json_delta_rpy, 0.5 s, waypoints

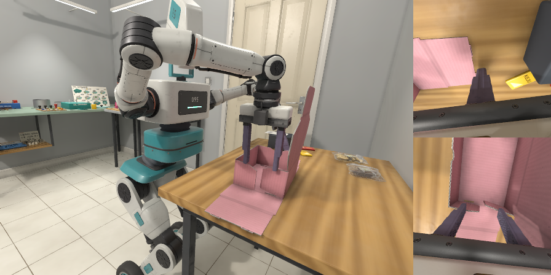R 496 -141 894, 0 9 -100, 100 1 0, 75. L 500 276 827, 40 -1 -91, -5 100 -3, 0. Base. Camera 648 -676 1090, -52 82 -24, 83 55 5

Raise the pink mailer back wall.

{"right": {"position": {"x": -0.9, "y": -1.3, "z": -11.0}, "rotation": {"roll": -0.4, "pitch": 1.3, "yaw": 0.0}}, "left": {"position": {"x": 0.8, "y": 0.1, "z": -9.8}, "rotation": {"roll": 1.5, "pitch": -0.7, "yaw": -2.8}}}
